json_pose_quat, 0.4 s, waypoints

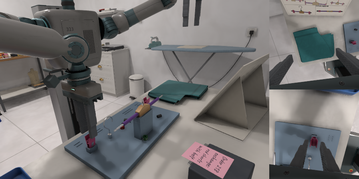R 509 -268 93, 0 0 -100, -100 -7 0, 35. L 560 368 396, 0 0 -100, 0 -100 0, 128. Camera 918 -494 396, -62 70 -36, 76 65 -5
{"right": {"position": [0.509, -0.268, 0.093], "rotation": [0.003, 0.730, -0.683, -0.001], "gripper": 0.035}, "left": {"position": [0.560, 0.368, 0.396], "rotation": [0.000, -1.000, 0.000, 0.001], "gripper": 0.128}}

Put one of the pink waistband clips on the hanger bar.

{"right": {"position": [0.510, -0.269, 0.065], "rotation": [0.002, 0.731, -0.683, 0.000]}}
